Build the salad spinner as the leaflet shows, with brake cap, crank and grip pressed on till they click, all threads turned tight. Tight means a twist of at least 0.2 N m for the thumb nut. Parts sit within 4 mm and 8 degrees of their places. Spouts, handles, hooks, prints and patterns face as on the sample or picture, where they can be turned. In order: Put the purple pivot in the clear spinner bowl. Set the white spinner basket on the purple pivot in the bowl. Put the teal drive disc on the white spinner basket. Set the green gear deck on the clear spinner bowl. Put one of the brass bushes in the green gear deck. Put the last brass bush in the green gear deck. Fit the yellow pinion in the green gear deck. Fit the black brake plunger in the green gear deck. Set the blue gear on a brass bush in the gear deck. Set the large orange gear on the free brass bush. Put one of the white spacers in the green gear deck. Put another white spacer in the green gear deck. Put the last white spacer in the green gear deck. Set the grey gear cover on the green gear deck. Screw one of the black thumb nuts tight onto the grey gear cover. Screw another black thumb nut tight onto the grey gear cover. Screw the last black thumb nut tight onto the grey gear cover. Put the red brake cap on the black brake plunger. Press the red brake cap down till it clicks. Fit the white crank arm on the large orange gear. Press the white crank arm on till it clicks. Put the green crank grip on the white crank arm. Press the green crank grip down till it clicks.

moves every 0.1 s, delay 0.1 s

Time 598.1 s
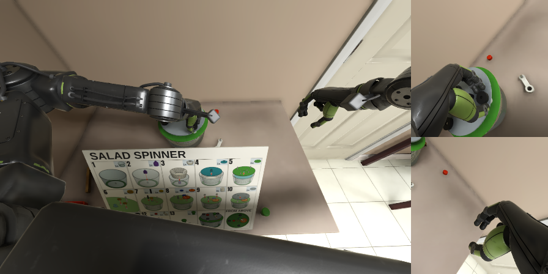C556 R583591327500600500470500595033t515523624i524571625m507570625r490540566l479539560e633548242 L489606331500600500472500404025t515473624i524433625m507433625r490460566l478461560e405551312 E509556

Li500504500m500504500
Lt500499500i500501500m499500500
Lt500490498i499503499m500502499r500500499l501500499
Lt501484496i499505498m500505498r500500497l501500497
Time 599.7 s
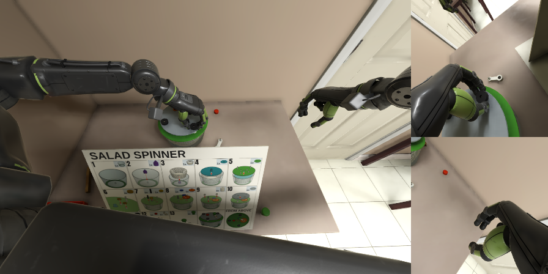C556 R583591327500600500470500595033t515523624i524571625m507570625r490540566l479539560e633547242 L489606331499600500400499491018t516470624i524437624m506436624r490459557l479459552e397542305 E509556

L500500498500548500500t499483495i499508498r500499499l500499499
L500500498500552500500e534511522
L500500498500553500500
L500500498500553501500e545504522
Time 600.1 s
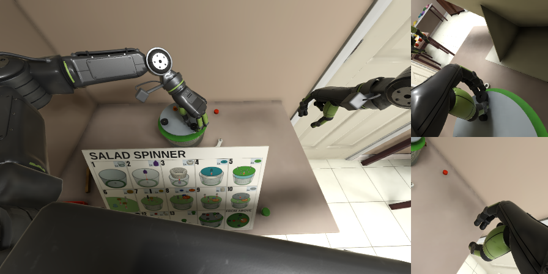C556 R583591327500600500470500595033t515523624i524571625m507570625r490540566l479539560e633546242 L489606331500600500417500556018t515470624i524437625m506436624r490458556l478458551e406548312 E509556

L500500498500553501500
L500500498500549501500
L499500498500542501500e535499510
L499500499501527501500
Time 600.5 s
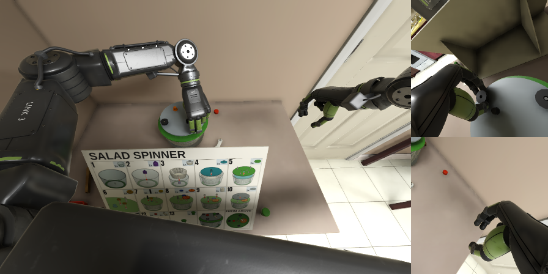C556 R583591327500600500470500595033t515523624i524571625m507570625r490540566l479539560e632546242 L490606330501600500478501598018t515470624i524437625m506436624r490458556l478458551e424550320 E509556

L498500499501512501500
Lt500485495i498507498m500506498r500499500
Lt501483495i498508498m500507498
Lt501487496i499506498m500505498
